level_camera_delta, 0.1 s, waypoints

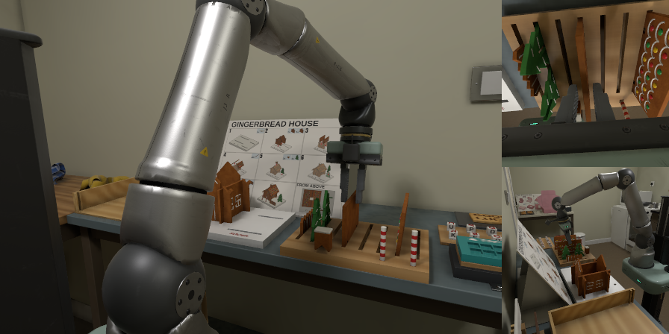R 213 196 674, -10 98 -19, 88 0 -47, 20. Base. Camera 299, -1 18 98, 100 4 0

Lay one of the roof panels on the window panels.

R500508500501500499500
